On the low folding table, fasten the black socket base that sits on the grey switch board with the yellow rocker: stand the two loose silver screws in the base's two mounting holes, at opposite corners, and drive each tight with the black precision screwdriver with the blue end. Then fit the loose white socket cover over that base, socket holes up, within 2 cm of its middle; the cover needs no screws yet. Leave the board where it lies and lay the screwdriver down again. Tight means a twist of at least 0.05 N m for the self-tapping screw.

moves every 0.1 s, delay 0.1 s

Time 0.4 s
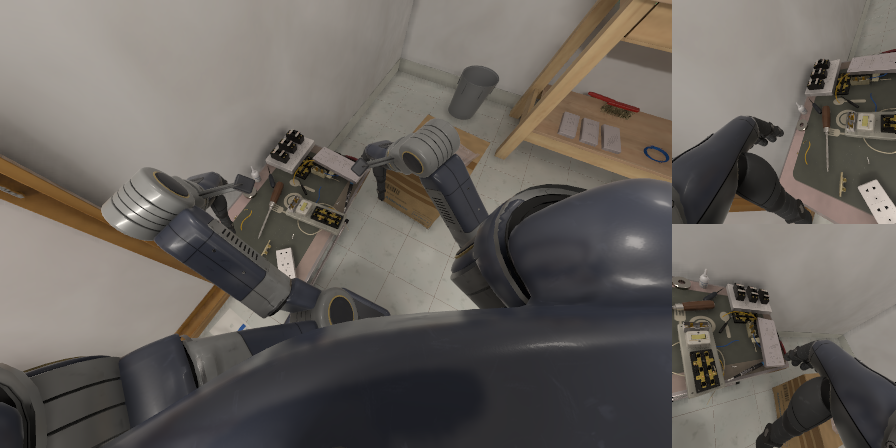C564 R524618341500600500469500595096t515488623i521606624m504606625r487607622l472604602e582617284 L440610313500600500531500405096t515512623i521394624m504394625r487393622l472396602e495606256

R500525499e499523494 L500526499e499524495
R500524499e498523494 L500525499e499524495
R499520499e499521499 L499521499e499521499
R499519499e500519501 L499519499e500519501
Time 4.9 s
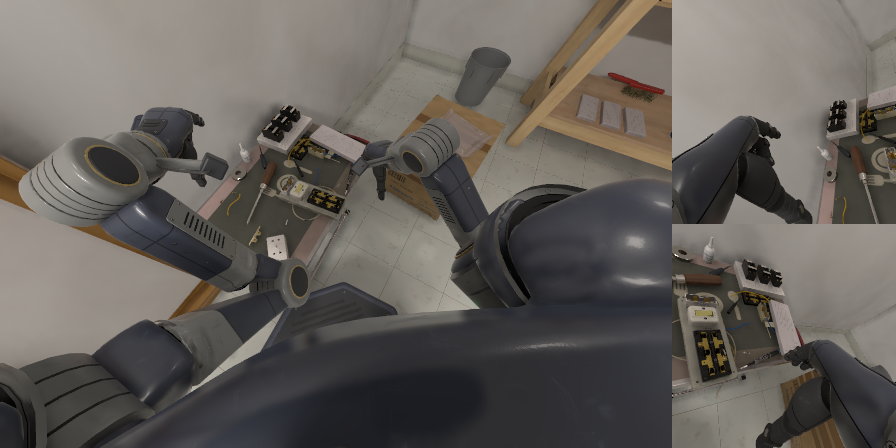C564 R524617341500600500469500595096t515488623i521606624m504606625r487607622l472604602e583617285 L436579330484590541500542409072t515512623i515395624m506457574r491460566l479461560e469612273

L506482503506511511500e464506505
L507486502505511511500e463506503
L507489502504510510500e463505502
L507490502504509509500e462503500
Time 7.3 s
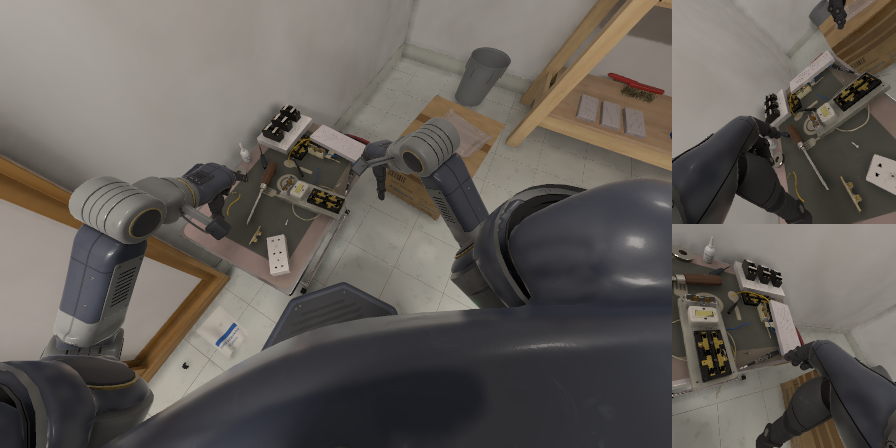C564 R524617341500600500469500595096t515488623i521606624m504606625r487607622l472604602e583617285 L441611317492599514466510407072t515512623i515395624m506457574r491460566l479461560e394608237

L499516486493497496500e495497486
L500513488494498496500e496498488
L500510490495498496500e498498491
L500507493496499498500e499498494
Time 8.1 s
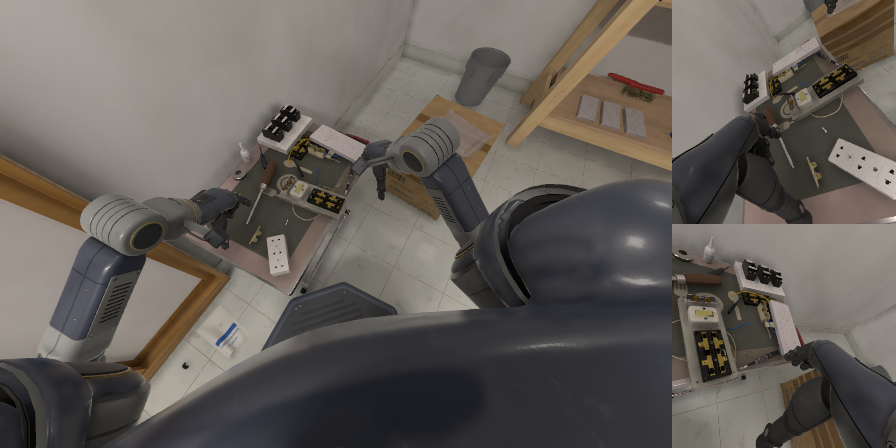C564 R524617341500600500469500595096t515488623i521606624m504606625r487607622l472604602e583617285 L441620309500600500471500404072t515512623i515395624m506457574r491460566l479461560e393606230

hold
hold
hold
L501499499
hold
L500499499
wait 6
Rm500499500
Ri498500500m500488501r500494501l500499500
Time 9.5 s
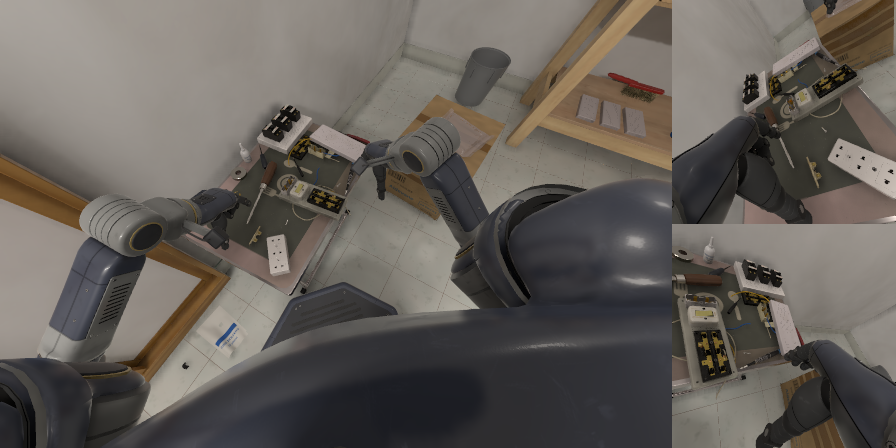C564 R524617341500600500469500595096t515488623i521606624m504606625r487607622l472604602e583617285 L442620309500600500471500404072t515512623i515395624m506457574r491460566l479461560e393606230

Ri496500500m500457488r500467498l502482507
Ri495500500m502443464r502439474l505451500
Rm502458455r502446453l507438474
Ri498500500m502482467r504472453l505459454
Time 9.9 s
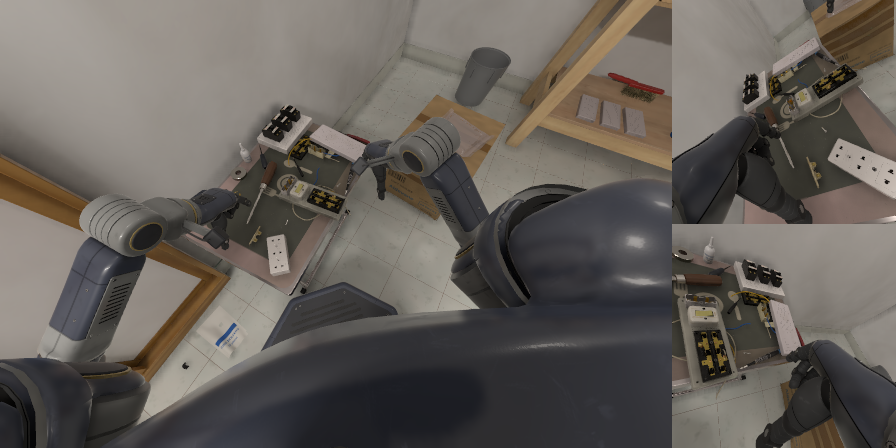C564 R524617341500600500469500595073t515488623i516604624m505548592r489546596l476552600e583617285 L442620309500600500471500404072t515512623i515395624m506457574r491460566l479461560e393606230

Rl503486462
Rm500498493r500499492l500501483
Rr500500495l501501493
Rm500500497
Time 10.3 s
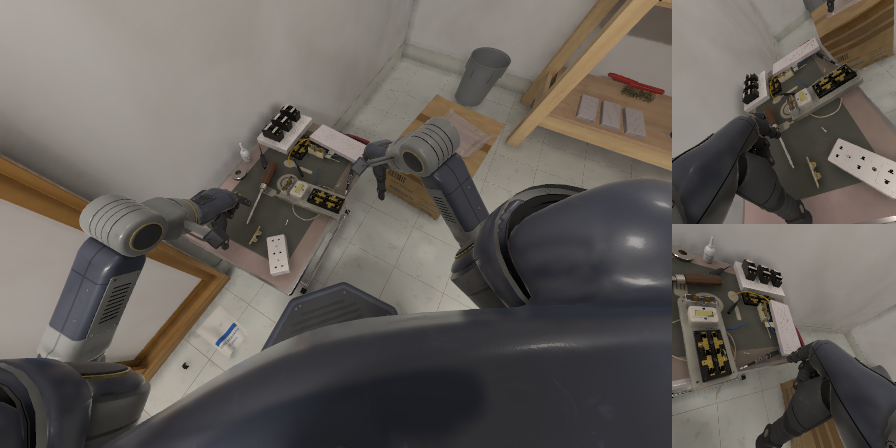C564 R524617341500600500469500595072t515488623i515606624m506543575r490540569l478539562e583617285 L442620309500600500471500404072t515512623i515395624m506457574r491460566l479461560e393606230

Rl500500498
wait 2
R498500500500499500500
R492503501500495500500
R481506501499489499500
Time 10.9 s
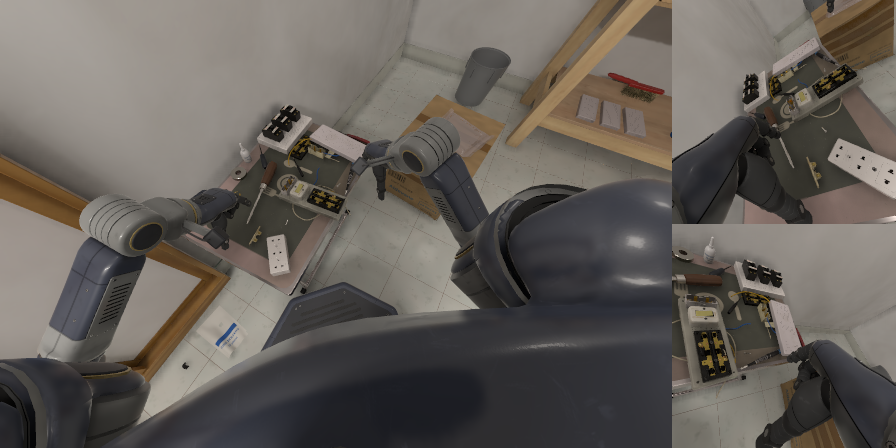C564 R524617341500600500468500595072t515488623i515606624m506543574r490540567l478539560e583617285 L442620309500600500471500404072t515512623i515395624m506457574r491460566l479461560e393606230

R468510501499482499500
R457514501499477499500
R448517498499472499500
R442519494499469499500
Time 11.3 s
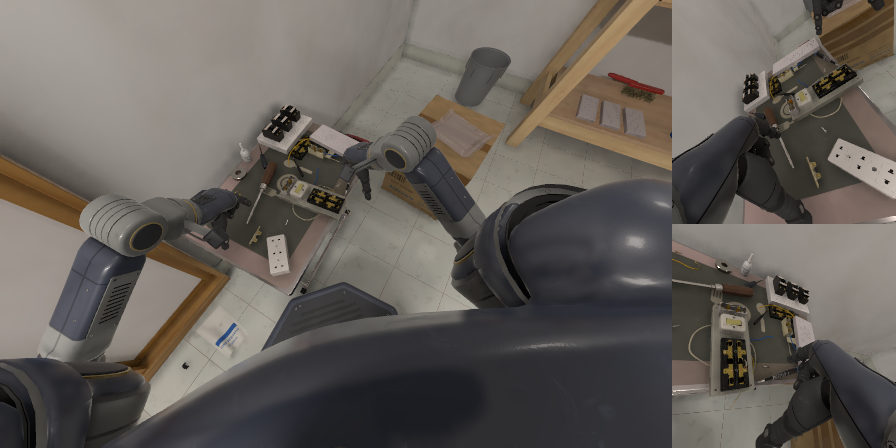C564 R508623342503600498441503581072t515488623i515606624m506543574r490540567l478539560e579614295 L442620309500600500471500404072t515512623i515395624m506457574r491460566l479461560e393606230

R439520489500469501500
R439520485500470502500e480492525
R443519482500472502500e479491525
R449517482501475503500e478493520
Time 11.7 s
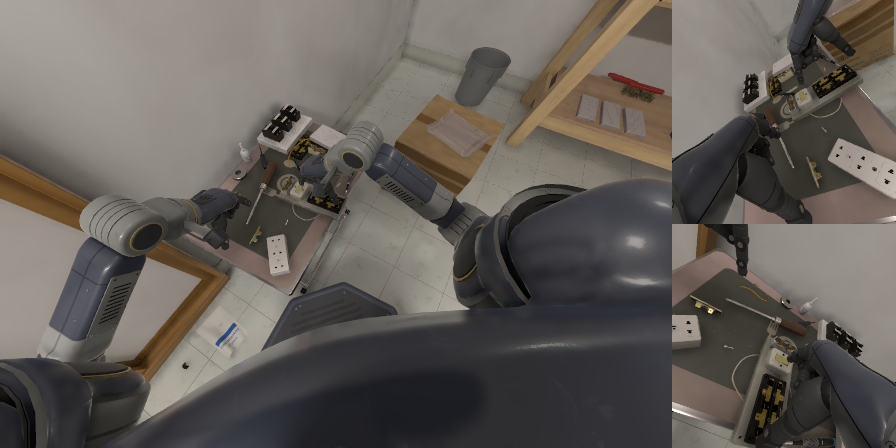C564 R482632337504600498411504546072t515488623i515606624m506543574r490540567l478539560e570611307 L442620309500600500471500404072t515512623i515395624m506457574r491460566l479461560e393607230

R457514482501480503500e480496515
R467511485501485503500e483497510
R479507490501490503500e489498506
R490503494500495502500
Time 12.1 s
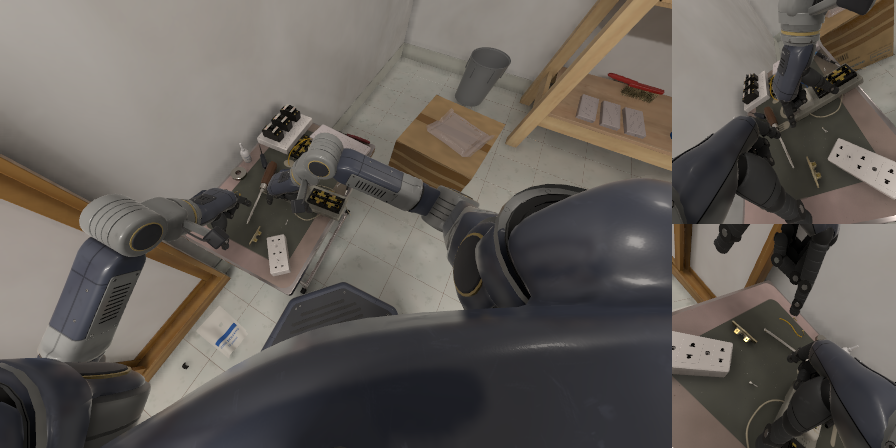C564 R465638330501600500402501520072t515488623i515606624m506543574r490540567l478539560e562609312 L442620309500600500471500404072t515512623i515395624m506457574r491460566l479461560e393606230

hold
hold
hold
hold
hold
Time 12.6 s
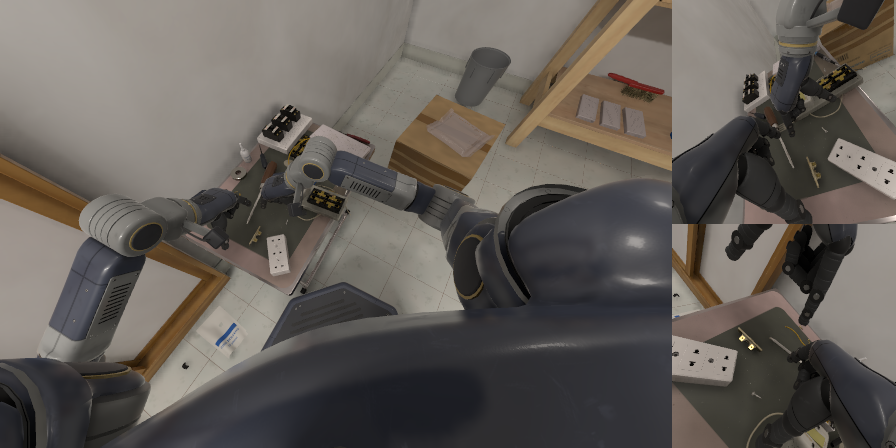C564 R463638329500600500402500517072t515488623i515606624m506543574r490540567l478539560e562609312 L442620309500600500471500404072t515512623i515395624m506457574r491460566l479461560e393606230

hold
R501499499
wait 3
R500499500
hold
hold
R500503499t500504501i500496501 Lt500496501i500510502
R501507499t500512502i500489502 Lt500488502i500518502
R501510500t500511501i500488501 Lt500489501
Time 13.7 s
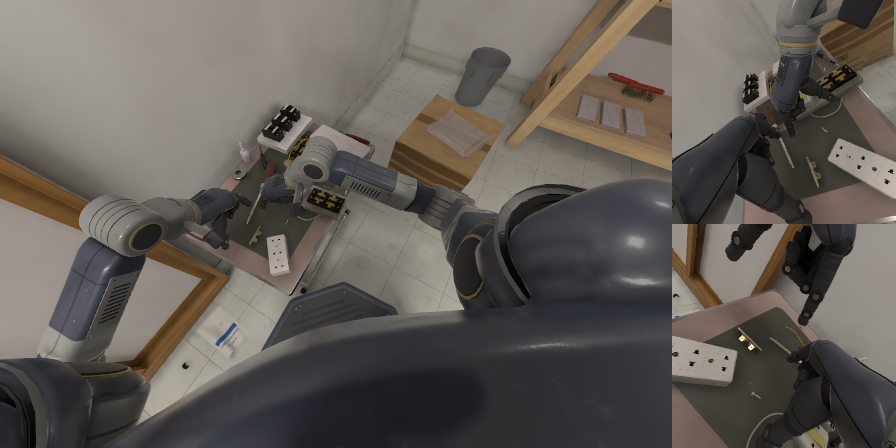C564 R463639329500600500402500517067t515490624i515602625m506543574r490540567l478539560e562609311 L442620309500600500471500404066t515510624i515401625m506457574r491460566l479461560e393606230

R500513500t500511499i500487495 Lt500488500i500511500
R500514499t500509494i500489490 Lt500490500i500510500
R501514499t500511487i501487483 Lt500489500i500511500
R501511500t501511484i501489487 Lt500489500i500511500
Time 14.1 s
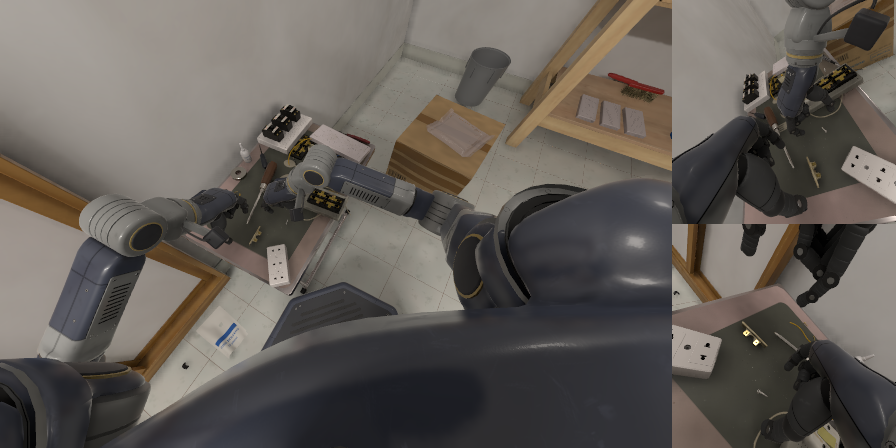C564 R463645329500600500402500517042t515506621i516584618m506543574r490540567l478539560e563612309 L442620309500600500471500404042t515494625i515418626m506457574r491460566l479461560e393606230

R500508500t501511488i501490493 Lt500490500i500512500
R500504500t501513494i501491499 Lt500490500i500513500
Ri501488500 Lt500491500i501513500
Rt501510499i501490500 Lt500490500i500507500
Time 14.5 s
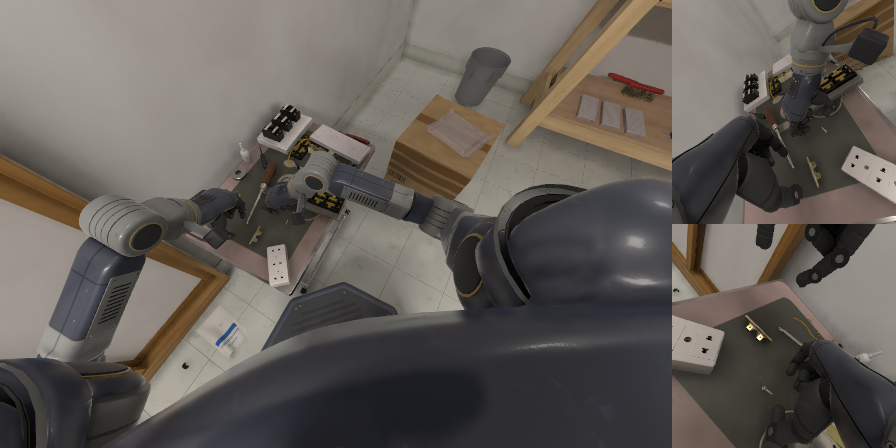C564 R463648329500600499402500517020t517522607i517570608m506543574r490540567l478539560e563612308 L442620309500600500471500404021t515481625i515434626m506457574r491460566l479461560e393606230

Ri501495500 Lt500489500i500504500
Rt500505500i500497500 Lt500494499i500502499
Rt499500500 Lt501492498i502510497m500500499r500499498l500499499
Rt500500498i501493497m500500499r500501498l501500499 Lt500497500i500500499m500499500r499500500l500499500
